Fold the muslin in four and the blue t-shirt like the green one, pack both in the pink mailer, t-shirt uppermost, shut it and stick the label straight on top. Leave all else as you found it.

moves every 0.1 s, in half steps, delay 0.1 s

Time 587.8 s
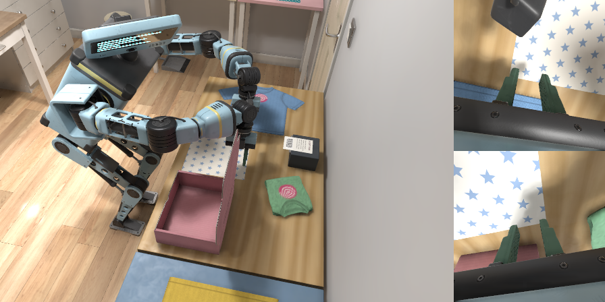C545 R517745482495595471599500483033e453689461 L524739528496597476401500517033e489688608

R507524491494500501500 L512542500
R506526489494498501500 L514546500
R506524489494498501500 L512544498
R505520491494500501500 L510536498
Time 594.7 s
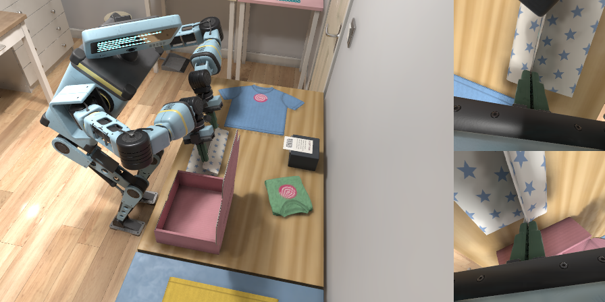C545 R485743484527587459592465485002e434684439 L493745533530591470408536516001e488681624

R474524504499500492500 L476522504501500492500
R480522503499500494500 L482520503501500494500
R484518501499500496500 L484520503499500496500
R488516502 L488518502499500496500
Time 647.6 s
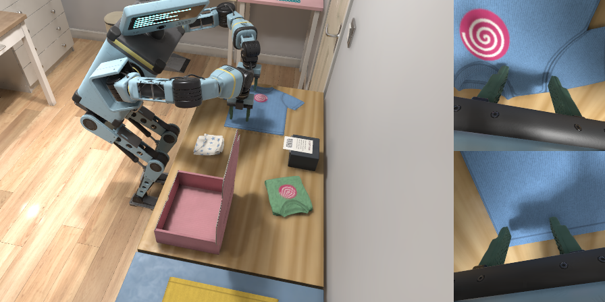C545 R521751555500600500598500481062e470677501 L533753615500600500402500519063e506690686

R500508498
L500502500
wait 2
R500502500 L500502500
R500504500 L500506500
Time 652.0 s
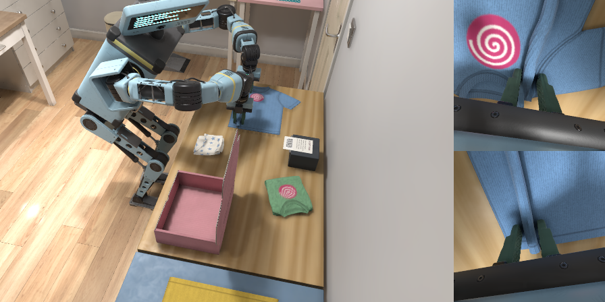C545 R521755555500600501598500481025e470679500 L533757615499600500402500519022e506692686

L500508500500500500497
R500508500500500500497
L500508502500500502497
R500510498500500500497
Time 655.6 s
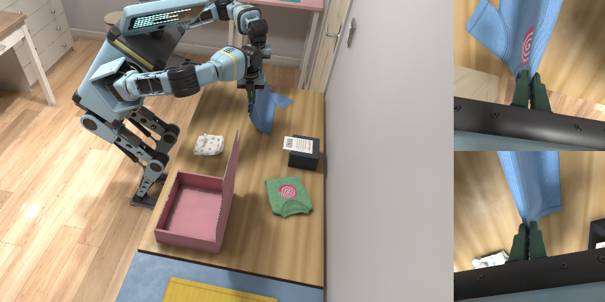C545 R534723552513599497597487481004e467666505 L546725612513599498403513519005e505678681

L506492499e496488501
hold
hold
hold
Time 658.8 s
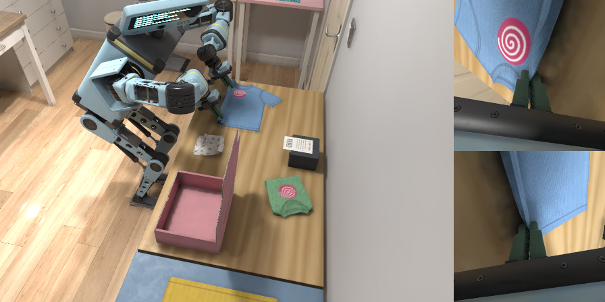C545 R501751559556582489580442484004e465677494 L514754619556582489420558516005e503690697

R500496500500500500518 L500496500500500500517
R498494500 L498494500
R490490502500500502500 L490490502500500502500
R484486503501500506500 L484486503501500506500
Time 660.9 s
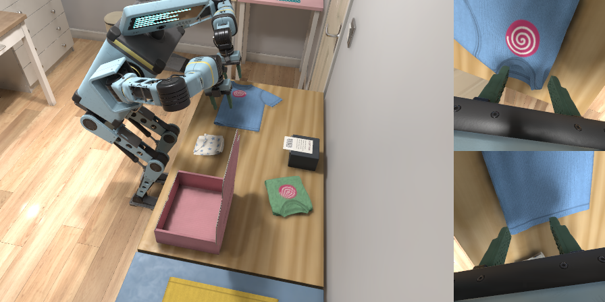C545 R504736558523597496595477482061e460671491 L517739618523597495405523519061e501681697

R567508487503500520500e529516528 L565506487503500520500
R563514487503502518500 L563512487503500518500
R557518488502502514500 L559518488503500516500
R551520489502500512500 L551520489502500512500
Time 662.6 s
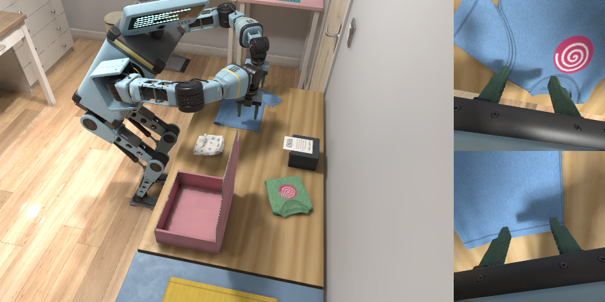C545 R530745553500600500598500480061e472681503 L542747614499600500402499519061e507688681

R502532498 L505532503
R502530498 L505530505502500500500
R502526498 L505524503
R502520500 L502518502
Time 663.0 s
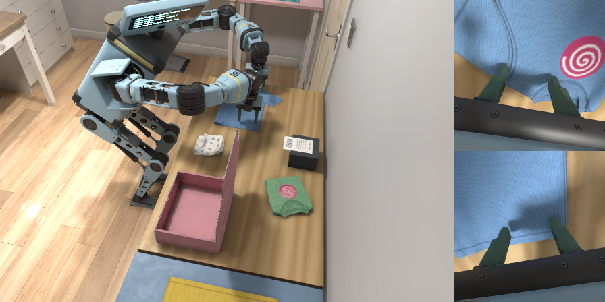C545 R530751553500600500598500481061e473685503 L543753614499600501402499519061e507691681

L500510500
hold
L500500500
hold
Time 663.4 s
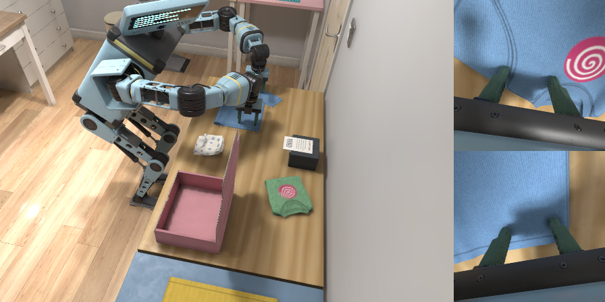C545 R530754553500600500598500481061e473686503 L543756615499600501402499519061e507692681

R500500500
R500504500 L500504500
R500508500 L500506500
R500510500 L500508500
R500508500 L500508500
R500510500 L500510500
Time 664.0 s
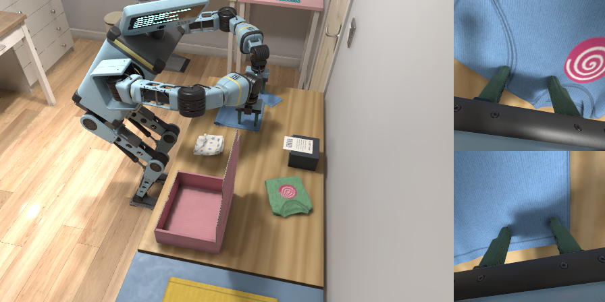C545 R530755553500600500598500481061e473687503 L543757615499600501402499519061e507693681

hold
hold
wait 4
R500510500498500500497 L500510502500500502497
L500510502500500502496
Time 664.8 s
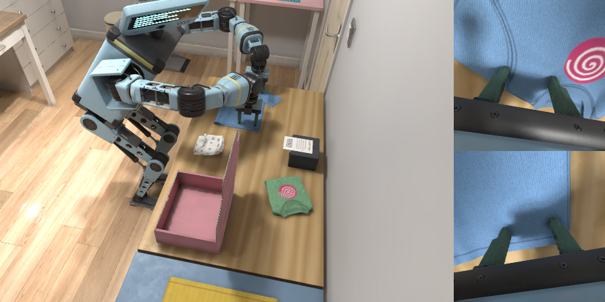C545 R530755553500600500598500481061e473687503 L543757615499600501402499519061e507693681

R500510498500500502497 L500510500500500502508
L500510500500500502497
R500508498500500500497
L500508502502500500497
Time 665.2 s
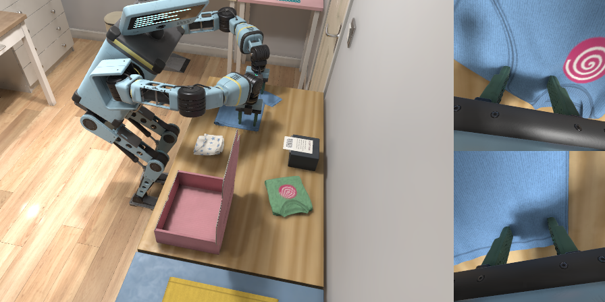C545 R530755553499600500598501481056e474687503 L543757615499600500402499519055e507693681

R500510500500500500497
L500510500500500502497
R500510498498500502497
L500510502500500500497
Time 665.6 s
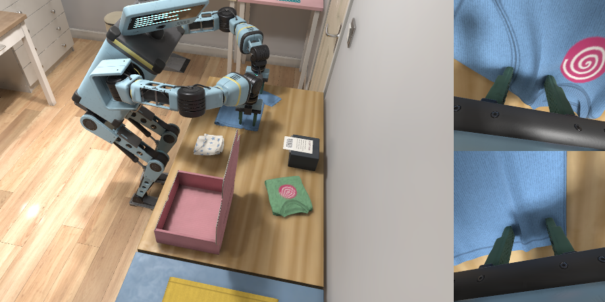C545 R530755553500600500598500481050e473687503 L543757615499600501402499519050e507693681

R500510498500500500497
L500510502502500502497
R500508500500500500497
L500508500500500500497
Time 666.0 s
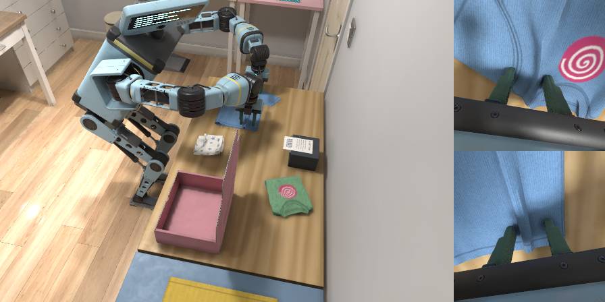C545 R530755553500600500598500481045e473687503 L543757615499600501402499519044e507693681

R500510500498500502497 L500510500
L500510502500500502497
R500510498500500500497
L500510500500500500497
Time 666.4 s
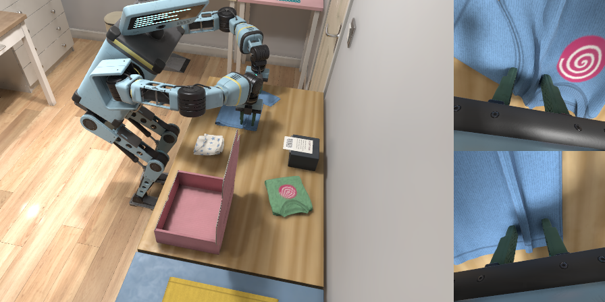C545 R530755553499600500598500481039e474687503 L543757615499600500402499519039e507693681

R500510498500500500497
L500510502502500502497
R500510498498500502497
L502508502500500500497
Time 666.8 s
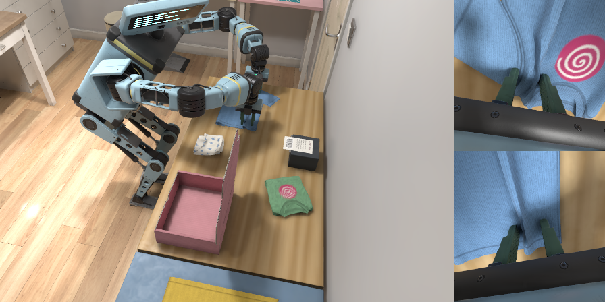C545 R530755553500600500598500481034e473687503 L543757615499600500402499520034e507693681

R500508500500500500497
R500510500500500500500 L500510500500498500497
R500510498500500500497
L500510502502500502497
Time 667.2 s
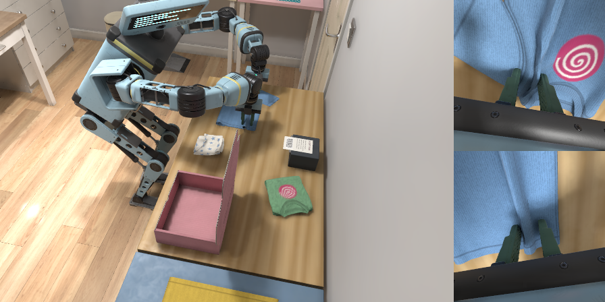C545 R530755553500600500598500481028e473687503 L543757615499600500402499519028e507693681

R502510498500500502497
L500510502500500500497
R500510500498500500497 L500510502500500500500
L502510500500500502497
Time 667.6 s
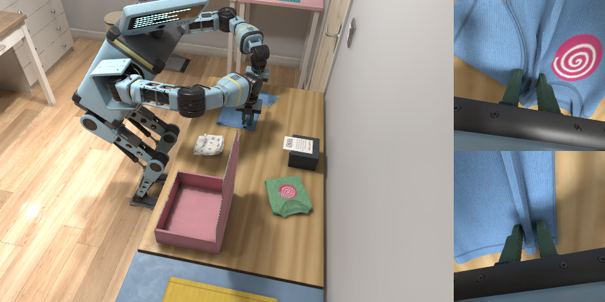C545 R530755553500600500598500481023e474687503 L543757615499600500402499519023e507693681

R500510498500500500497
R500510498500500502500 L500510502502500500497
R500510500500500502497
L500510502500500500497
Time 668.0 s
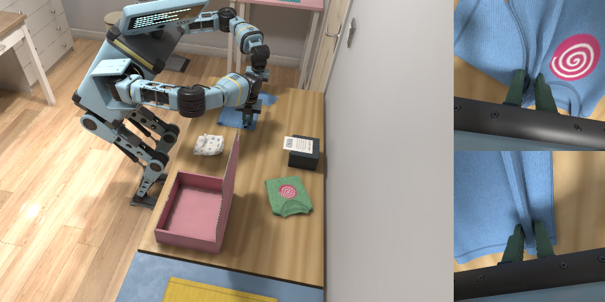C545 R530755553500600500598500481017e473687503 L543757615499600501402499519017e507693681

R500510498498500500497
L500510502500500502497
R500510498500500502497
L502510500502500500497
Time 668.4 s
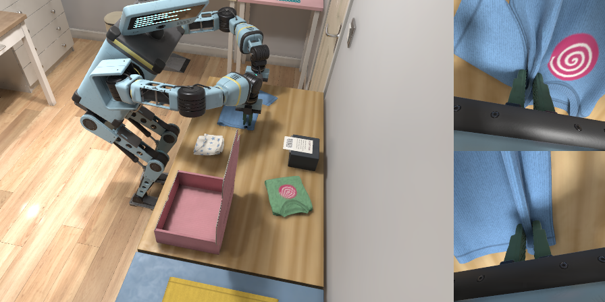C545 R530755553500600500598500481012e474687503 L543757615499600500402499520012e507693681

R500510498500500500497
L500510502500498500497
hold
hold
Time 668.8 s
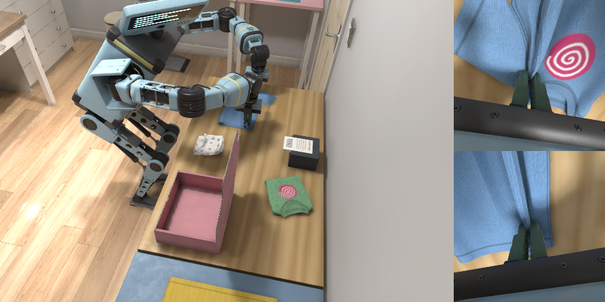C545 R530755553500600500598500481005e473687503 L543757615499600500402499519006e507693681

R500504498 L500504502
R500496498 L500496502
R498480500 L498480502
R494464501 L494464503
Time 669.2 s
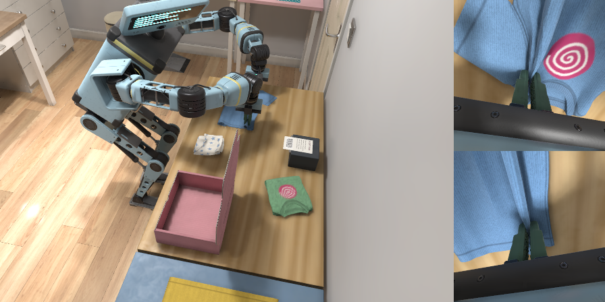C545 R530754553500600500598500481005e473687502 L543756615499600500402499519006e507693681

R488450502 L488452502
R486448502 L486448502
R492468501 L492466501
R498490500
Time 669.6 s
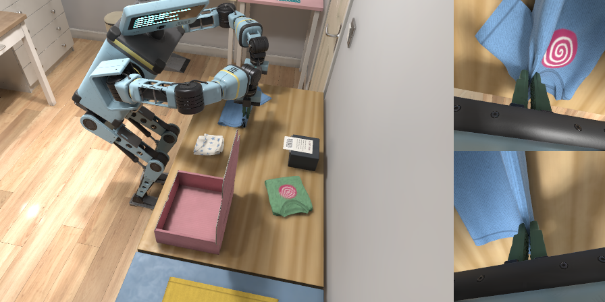C545 R528743553500600500598500481005e472682501 L541746615499600500402499519006e506689683

L500502500
hold
hold
hold
R484472503 L484472503
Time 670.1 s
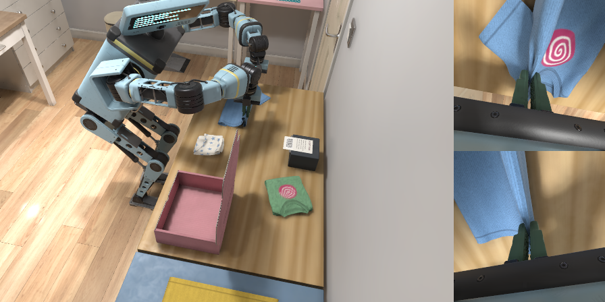C545 R528743553500600500598500481005e471682501 L541745615499600500402499519006e506688683

R468444505 L469444507
R455432508 L455432510502502500500
R449442511e477464486 L447442511
R445454511e475466484 L443454512
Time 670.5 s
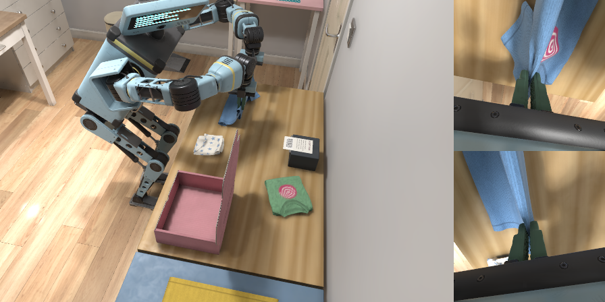C545 R520732555500600500598500481005e468677499 L534734617499600501402499519006e505683686

R439462512e477472484 L439462512e484472527
R437472513e477476484 L438472515
R439480512500500502500 L439482512
R445490509501500504500 L445492511501500504500
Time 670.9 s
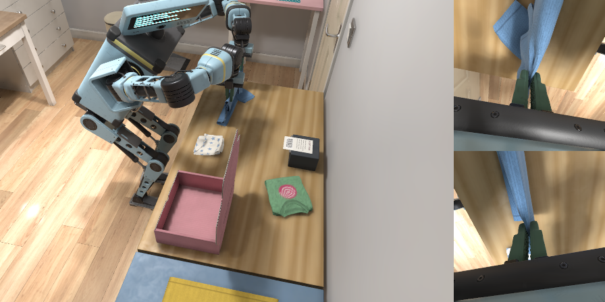C545 R507724557500600500598500482005e463670495 L520727619499600501402499519006e502677692

R455494508501500506500 L457494509501500506500
R474498504 L474498504
L492500501
hold
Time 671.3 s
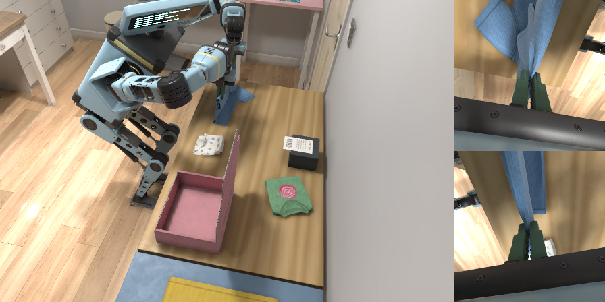C545 R499723559498600500598502481005e460669493 L512725621497600501402496519006e500677695

hold
hold
hold
hold
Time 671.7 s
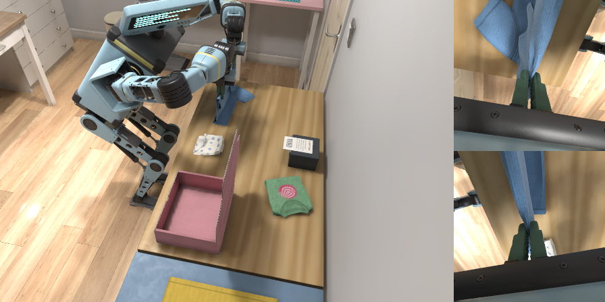C545 R499723559498600500598502481005e460669493 L513725621496600501402496519006e500677695

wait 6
R504504499501500506500 L504504499501500506500
R510510498502500514500 L508508499502500514500
R518520497503500518500 L518520497503500518500
R523530494503500520500 L525530494503500520500
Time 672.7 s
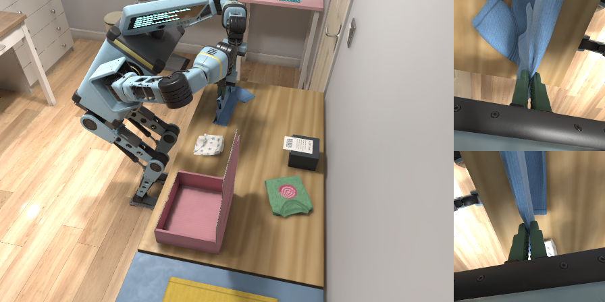C545 R500724559493600501598507482005e462670494 L513726621492600502402491519006e501678694

R529538493504500522500 L531536493504500522500
R533542492504500524500 L535542492506500521500
R537546494504500524500 L537546492506500521500
R537548492504500522500 L537548494504500522500
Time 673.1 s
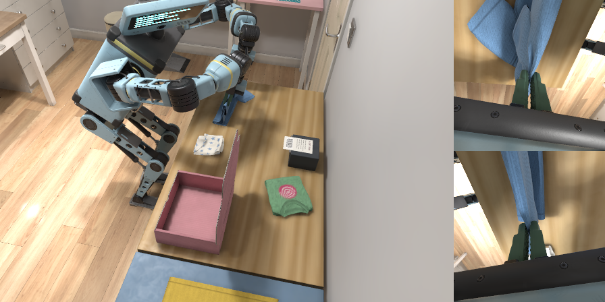C545 R506732557476597504595524482005e468677498 L520734619476597505405475519006e505684687

R535548492503500520500 L537546494504500522500e513528455
R535546494503500520500 L535544492503500520500
R534542494503500520500e528534544 L533542492503500518500
R532538495503500518497 L531540493503500518500
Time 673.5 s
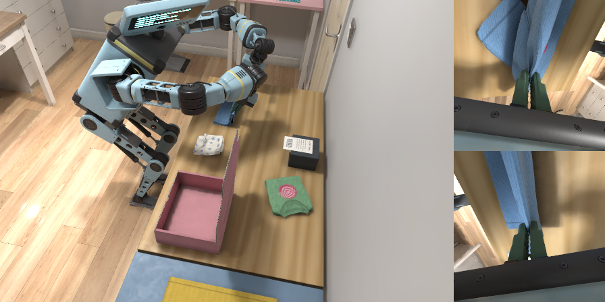C545 R515742556460592507590540483005e475687506 L528744618460591508411459518006e508691677

R528532495502500514500 L527532493505500515500
R521528494502500512500 L521526494504500511500
R515518495502500510500 L516518497502500510500
R510512498501500508500 L510514498501500508500
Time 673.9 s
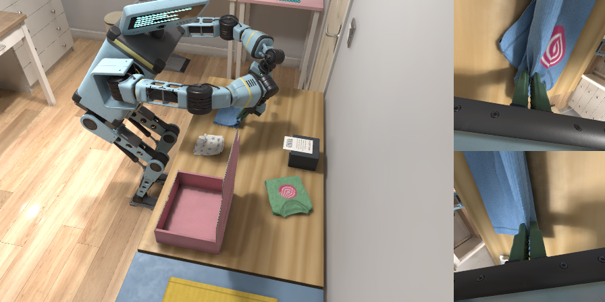C545 R521750555450586510585551484004e480693515 L534752616449585511416448516005e509697665

R506506499501500504507 L506508499
hold
R498500500498500500507
hold
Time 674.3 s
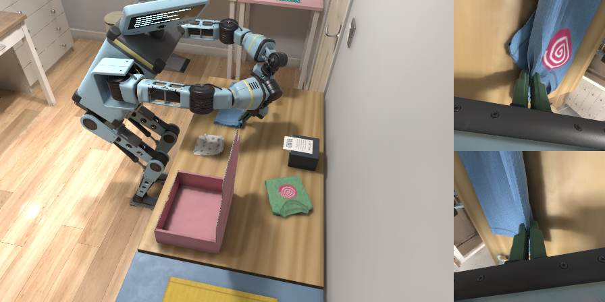C545 R522751554447584510583554485005e481696519 L535753616446583511418445516005e509699661

L500500500
hold
hold
R502500500 L508500499
R504500499 L514500498
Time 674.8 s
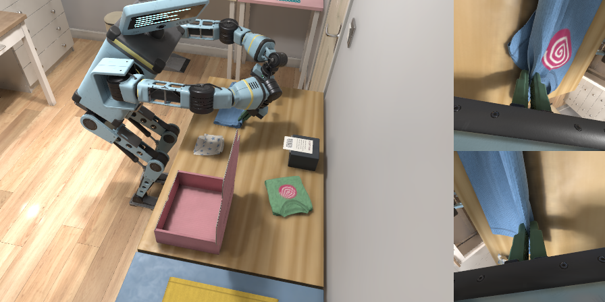C545 R522751554447584510583554484005e481696519 L535753616446584511418445516005e509699662

hold
L502500500
R500500500
hold
R500500500500500500517 L500500500500500500516
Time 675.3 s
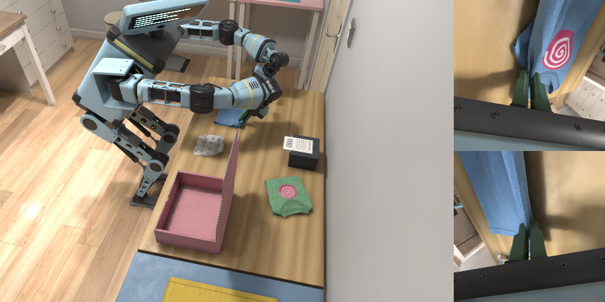C545 R523751554447584510583554484005e481696519 L537753616446584511418445516005e508699659

R502498500 L502498500
R504494499 L504494499
R508488499499500496500 L510488498499500496500
R514484498499500492500 L514484498499500492500
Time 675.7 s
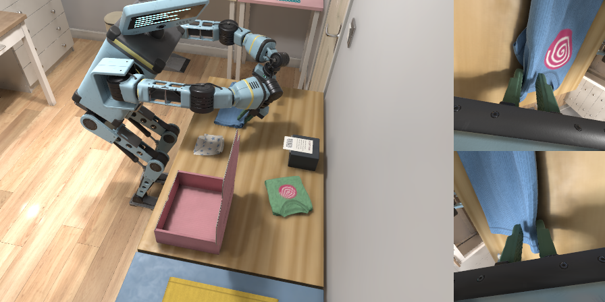C545 R523751554447584510583554484022e482696520 L538753616446584511418445516021e508699658

R520478497498500486500 L517478495498500486500
R520474497497500482500 L518474497497500482500
R515470495496500478500 L516470497494500479500
R510464498496500474500 L510466498494500477500e500458536
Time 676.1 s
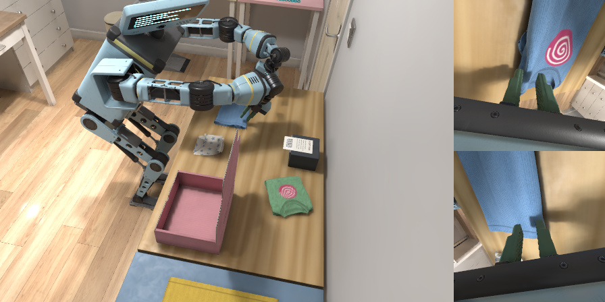C545 R527746553455589508587546483022e481692519 L541748615454588510413453517021e508695660

R502460500495500472500 L500460500495500472500
R490456502495500470500 L490456504495500470500
R480452503495500468500 L481452505493500469500
R472452505495500470500e459446452 L473450507493500469500
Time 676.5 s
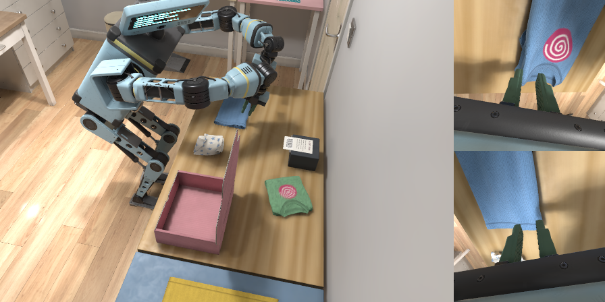C545 R527738553474597505595526482022e476683510 L542740615473596506406473518021e507686671

R468454505495500472500 L468454505495500472500
R468458505496500474500 L468460505496500476500
R475468506497500480500 L474470504497500480500
R483480505498500488500 L481480505498500486500
